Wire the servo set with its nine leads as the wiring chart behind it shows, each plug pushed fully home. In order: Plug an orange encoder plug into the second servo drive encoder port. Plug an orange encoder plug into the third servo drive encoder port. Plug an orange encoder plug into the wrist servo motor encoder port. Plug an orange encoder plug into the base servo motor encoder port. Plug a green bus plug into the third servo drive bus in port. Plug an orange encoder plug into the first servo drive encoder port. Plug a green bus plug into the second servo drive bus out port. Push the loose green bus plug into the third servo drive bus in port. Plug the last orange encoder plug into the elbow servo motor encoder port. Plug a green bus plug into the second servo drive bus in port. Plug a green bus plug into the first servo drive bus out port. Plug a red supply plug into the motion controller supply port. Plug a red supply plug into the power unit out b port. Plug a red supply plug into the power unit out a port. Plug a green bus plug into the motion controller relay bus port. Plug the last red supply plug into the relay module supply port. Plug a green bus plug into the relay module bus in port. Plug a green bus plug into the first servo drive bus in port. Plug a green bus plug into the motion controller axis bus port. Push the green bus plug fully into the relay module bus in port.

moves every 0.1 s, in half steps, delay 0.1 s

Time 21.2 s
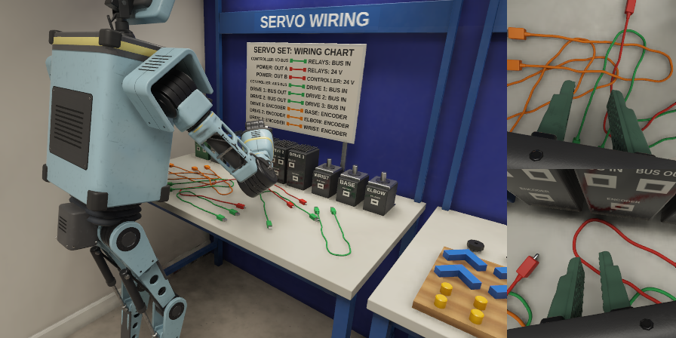C520 R511624590516587547595500468017e505595489 L450597597528595512538500407034e373527635

R496548518
R504532501
hold
hold
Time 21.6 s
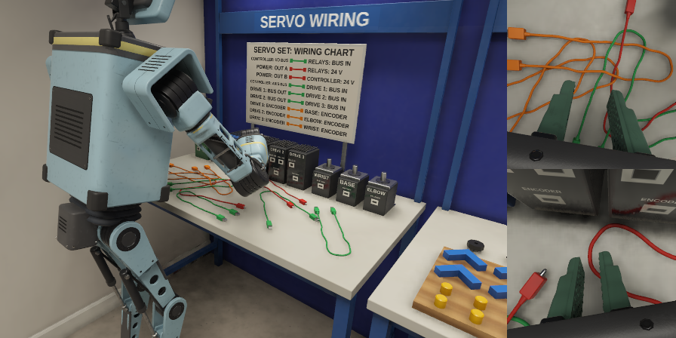C520 R509634596516587547594500467017e500598493 L450597597528595512538500407034e373527635

hold
R498504499502486501500
R496510499502470501500
R494514498501462498500
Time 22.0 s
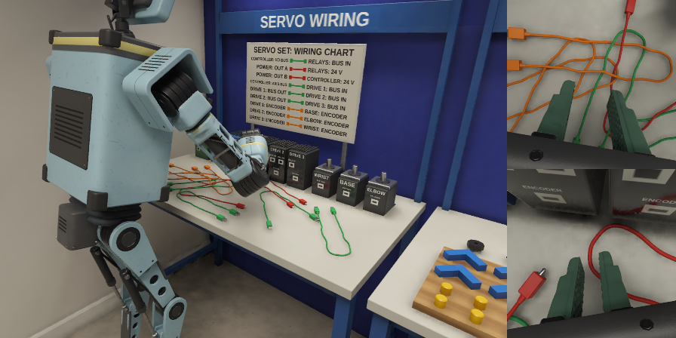C520 R509634596514587548596500471017e501598492 L450597597529595512538500407034e373527635

R494514500503460499500
R497524503502472501500
R500532506500488500500
R498526506500496500500
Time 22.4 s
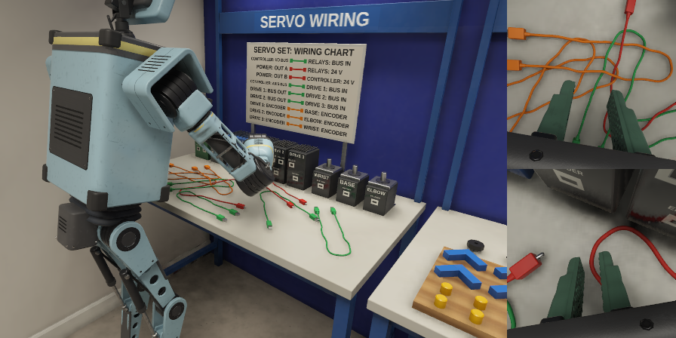C520 R508638596502586551600500497017e504596490 L450597597528595512538500407034e373527635

R499512502500500500483
R500502500500500500500 L500500500
R500500500
hold
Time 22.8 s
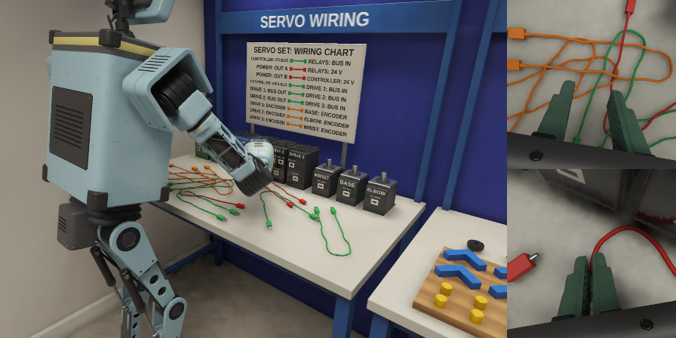C520 R508641597501586551600500498003e503596491 L450597597528595512538500407034e373527635

R500496500
R498472493
R498444487
R502422473493502502500
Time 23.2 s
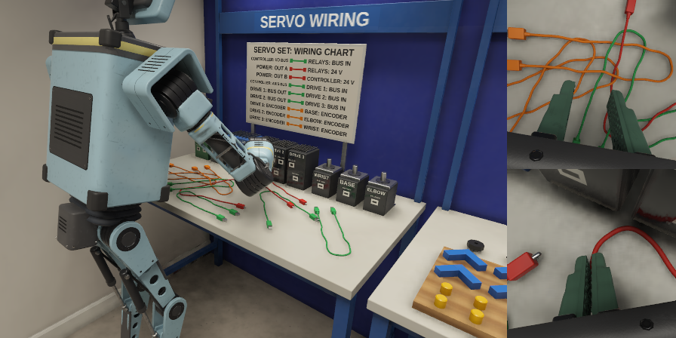C520 R507639596501586551600500498003e504596490 L450597597528595512538500407034e373527635

R507410460487502502500
R511400449482502503500
R513398441479504501500
R516396438477504501500
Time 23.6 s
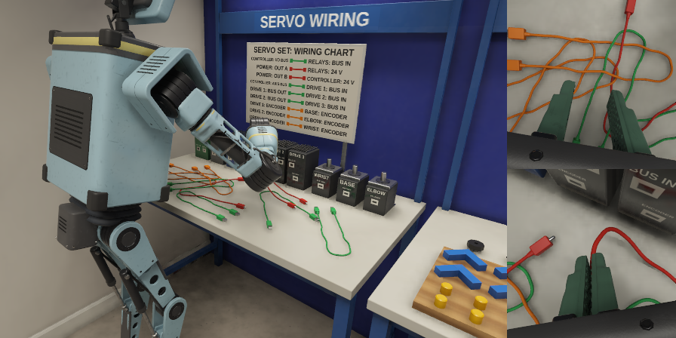C520 R509620588501590544600500497003e511590488 L450597597528595512538500407034e373527635

R515394435476504503500
R513394435473506504500e549428505
R510396432472506503500e564398498
R507396429470504503500e564380492
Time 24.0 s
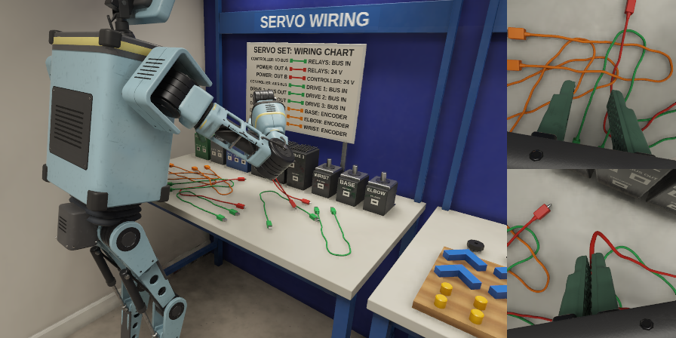C520 R512597574502596528600500493003e520578489 L450597597528595512538500407034e373527635

R503398425467504504500e552378490
R502396425467506506500e540376488
R501404427468506506500e528384484
R500422441475506506500e516402482
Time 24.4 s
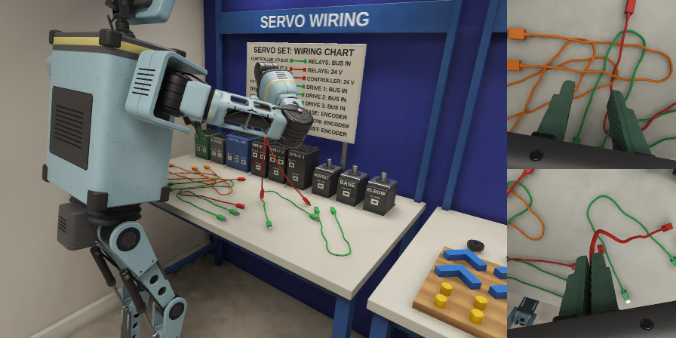C520 R513575558501600505599499489003e531552486 L450597597528595512538500407034e373527635

R500442460482504505500e509424486
R501468477489502503500e502454492
hold
hold
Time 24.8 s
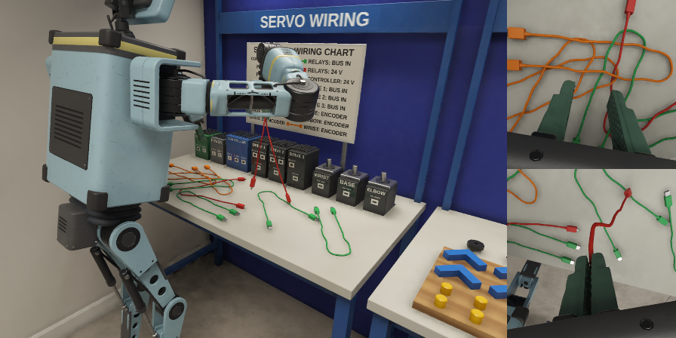C520 R513563548499600491599500486003e534536483 L450597597528595512538500407034e373527635

hold
hold
hold
hold
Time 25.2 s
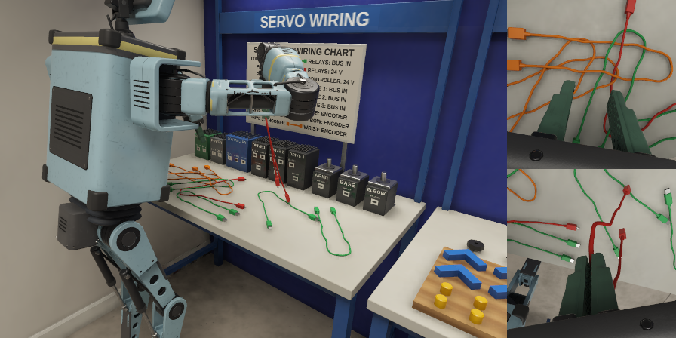C520 R513563548498600490599500486003e534535483 L450597597528595512538500407034e373527635

hold
hold
hold
hold
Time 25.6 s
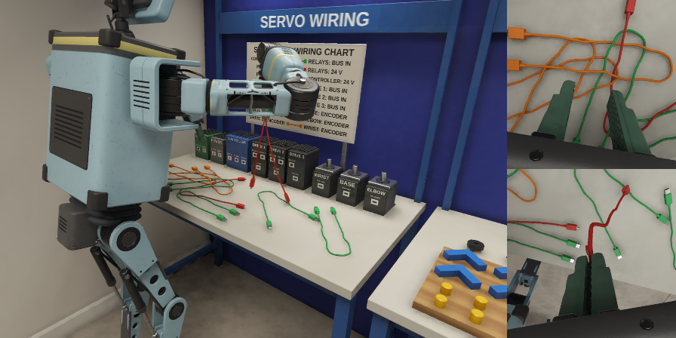C520 R513562548498600491599500486003e534535483 L450597597528595512538500407034e373527635

hold
hold
hold
hold
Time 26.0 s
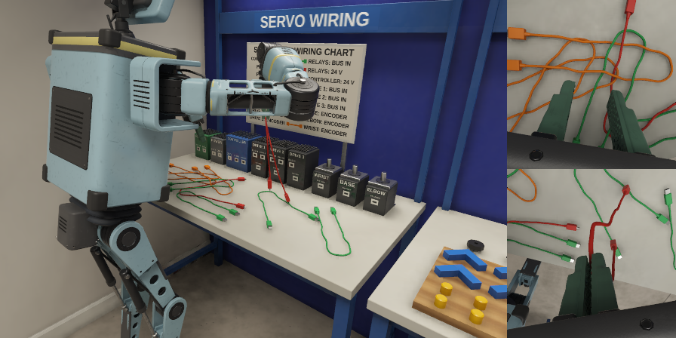C520 R513562548498600491599500486003e534535483 L450597597528595512538500407034e373527635

hold
hold
hold
hold
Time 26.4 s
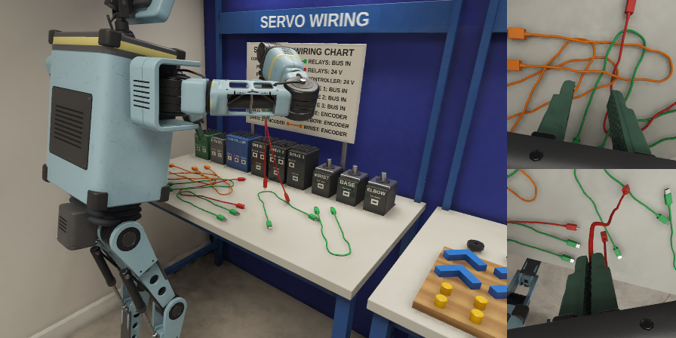C520 R513563548498600491599500486003e534535483 L450597597528595512538500407034e373527635

hold
hold
hold
hold
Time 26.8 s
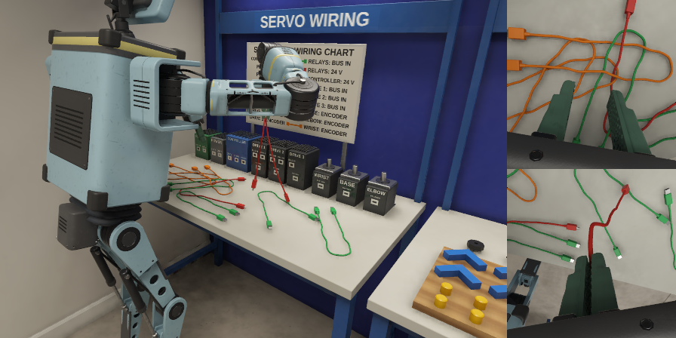C520 R513563548498600491599500486003e534535483 L450597597528595512538500407034e373527635

hold
hold
hold
hold
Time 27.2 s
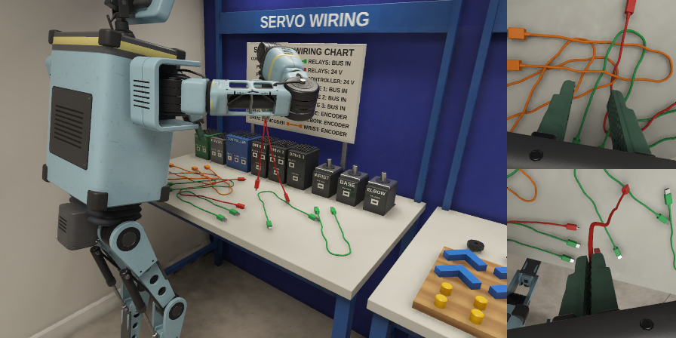C520 R513562548498600491599500486003e534535483 L450597597528595512538500407034e373527635

hold
hold
hold
hold
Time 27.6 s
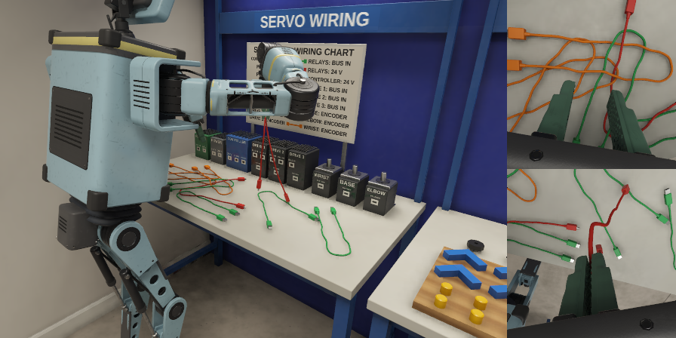C520 R513562548498600491599500486003e534535483 L450597597528595512538500407034e373527635

hold
hold
hold
hold
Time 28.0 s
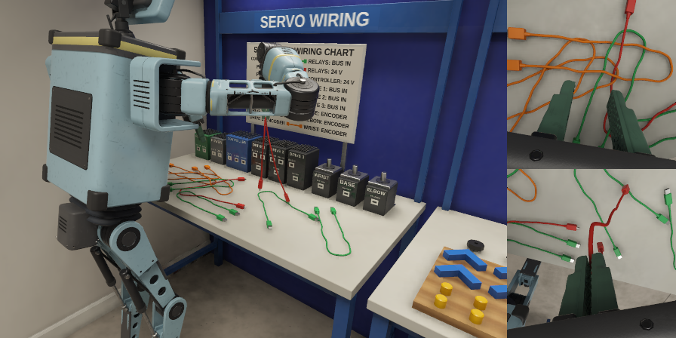C520 R513563548498600491599500486003e534535483 L450597597528595512538500407034e373527635

hold
hold
hold
hold
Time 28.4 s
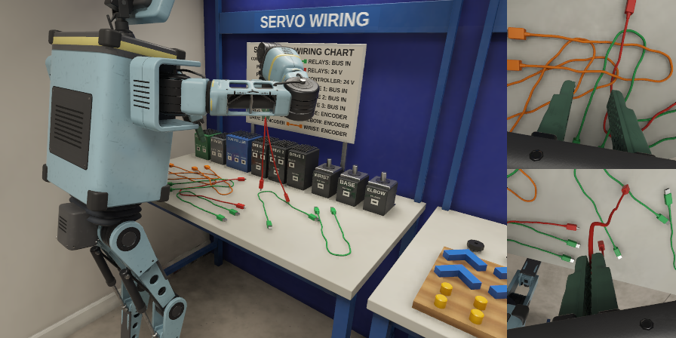C520 R513563548498600491599500486003e534535483 L450597597528595512538500407034e373527635

hold
hold
hold
hold
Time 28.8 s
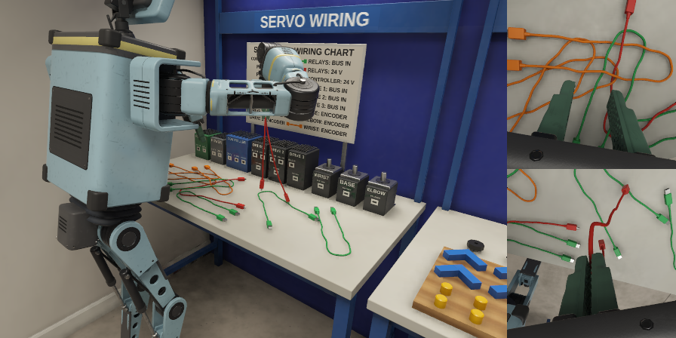C520 R513562548498600491599500486003e534535483 L450597597528595512538500407034e373527635

hold
hold
hold
R498496499
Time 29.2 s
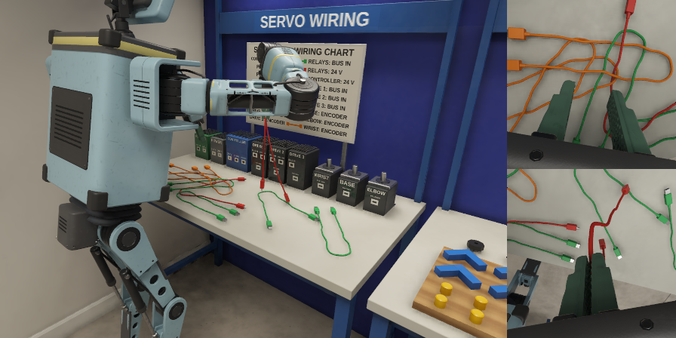C520 R513563548498600491599500486003e534535483 L450597597528595512538500407034e373527635

R493478489498506499500e502476494
R484462478496510501500e502456486
R471468461496516501500e501454471
R461482447496518501500e500460456
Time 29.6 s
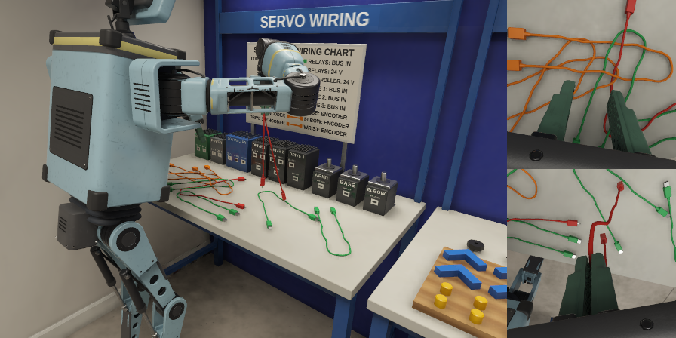C520 R512558546498599489598500482003e534531482 L450597597528595512538500407034e373528635

R457492439497520501500e497460446
R457498439497520501500e495466444
R456500441497520503500e495480450
R454502441497520503500e496494454
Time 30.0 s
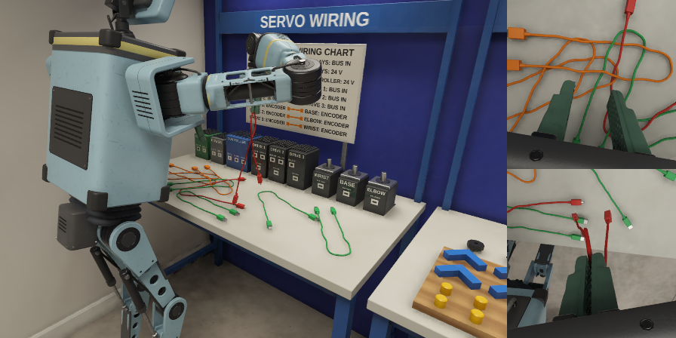C520 R503556533497599488595499468003e533522471 L450597597529595512538500407034e373527635

R455510443497518503500e496504461
R459520451495516503500e496506467
R466538468494510504500
R475554487492504504500
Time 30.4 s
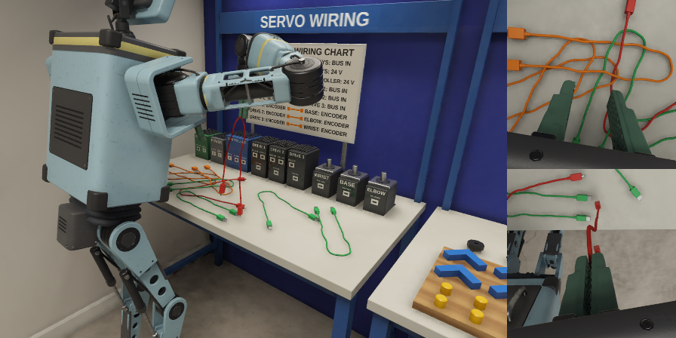C520 R493558521494599486590500455003e533522462 L450597597528595512538500407034e373527635

R474562502492496504500
R467562512492490504500
R453560520493484502500
R445556526495478503500
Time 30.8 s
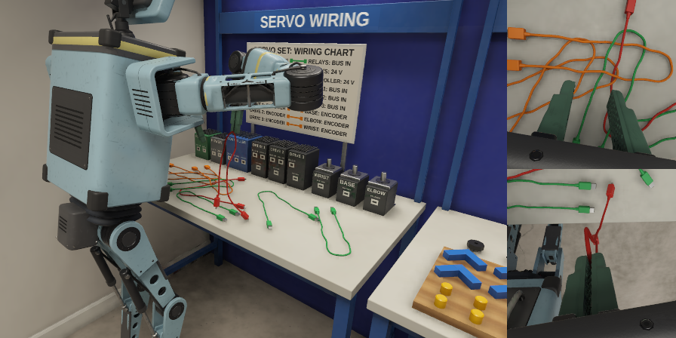C520 R487571520491598481590500457003e534527466 L450597597528595512538500407034e373527635

R443556527495476503500
R443556527495476503500e493522590
R444558528495478503500e490526589
R447558527497478501500e485532584
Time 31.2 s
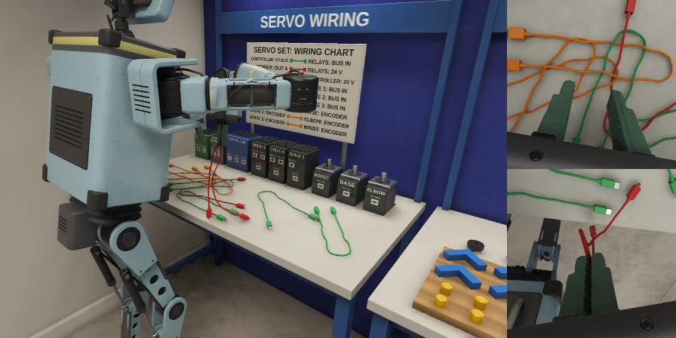C520 R474584526494597475596499474003e533532486 L450597597528595512538500407034e373527635

R448562525502480501500
R450564524504480499500
R450566524506480500500
R452568524508482501500
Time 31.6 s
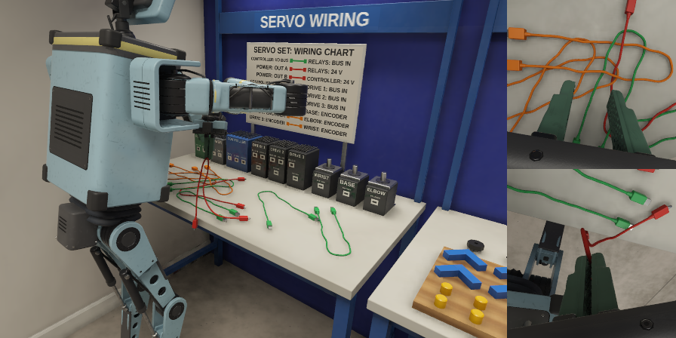C520 R463598532498597474599499489003e529540504 L450597597528595512538500407034e373527635

R455568523508484501500
R457568522508482501500
R460568520510482501500e469554532
R464566520511486499500
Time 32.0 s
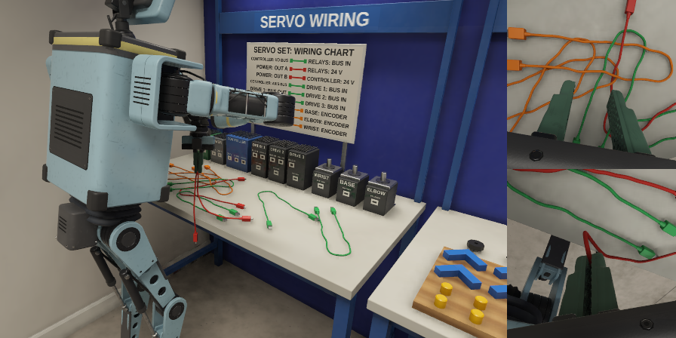C520 R453613537501598479600500504003e522551515 L450597597528595512538500407034e373527635

R471564518510486501500
R477562518512486502500
R482562515512488502500
R482560515510488501500
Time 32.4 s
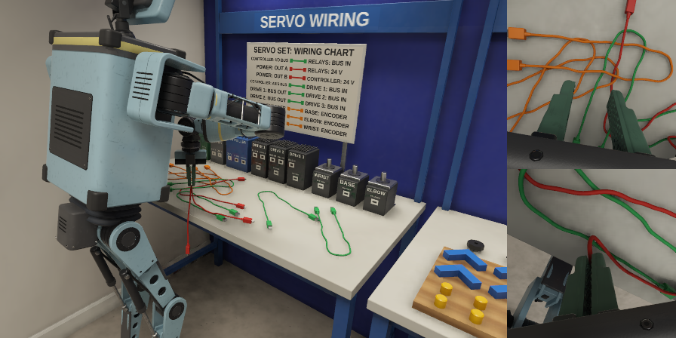C520 R446627541502599487599500515003e516561519 L450597597528595512538500407034e373527635

R483556513510490501500
R486548510508492502500
R494528506504494501500
R499508504
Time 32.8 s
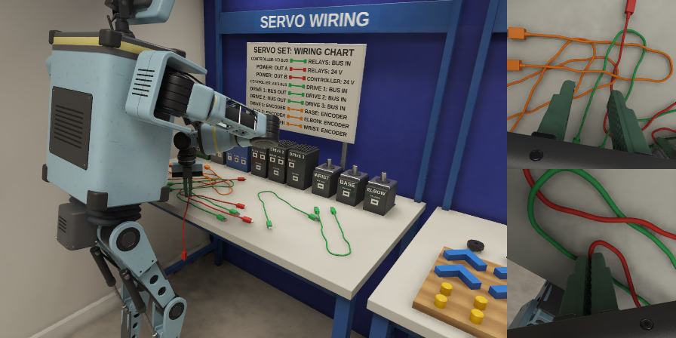C520 R442639544501600494597500523003e512568520 L450597597528595512538500407034e373527635

hold
R500500500
hold
hold
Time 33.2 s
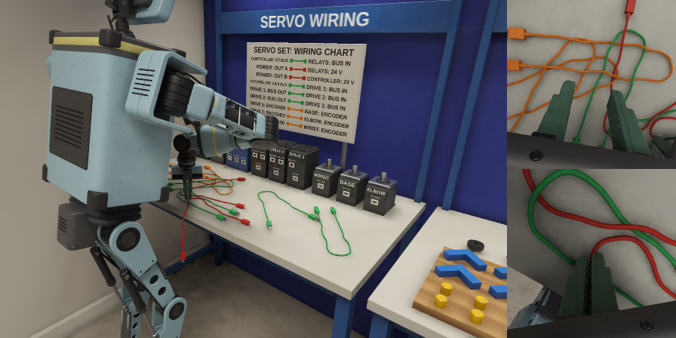C520 R442640545502600495597500523003e511568520 L450597597528595512538500407034e373527635

hold
hold
hold
hold
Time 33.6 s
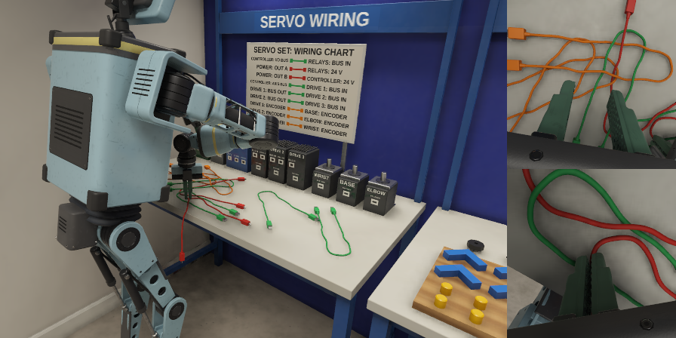C520 R442640545501600495597500523003e511568520 L450597597528595512538500407034e373527635

hold
hold
R507476492496510499500
R516448482490520499500
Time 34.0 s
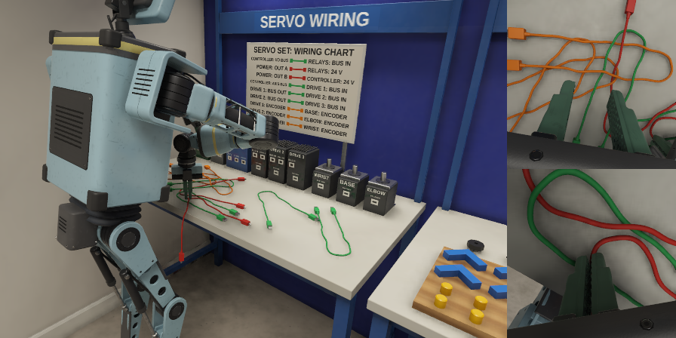C520 R442640545502600495597500523003e511568520 L450597597528595512538500407034e373527635

R522430478485526499500e525462489
R525424476485530499500e527458488
R523420474485530499500
R524422472483530501500
